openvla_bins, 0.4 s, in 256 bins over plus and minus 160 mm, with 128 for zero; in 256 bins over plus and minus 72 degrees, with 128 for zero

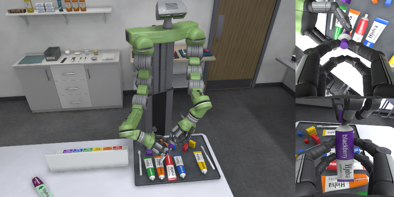R 112 275 1147, 90 40 16, -2 40 -91, 31, tips 18 -23 146, 18 24 146, -18 26 146, -18 -26 146. L 153 230 1109, -46 81 37, 82 23 52, 12, tips 19 13 146, 18 -15 146, -18 -5 143, -18 6 143. Base. Camera 1005, -1 -84 -55

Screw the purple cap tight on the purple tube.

128 129 127 132 122 126 33 128 128 128 128 128 128 128 128 128 128 128 128 118 124 127 89 200 161 1 128 129 128 128 129 127 128 128 128 128 128 128 128 128 128
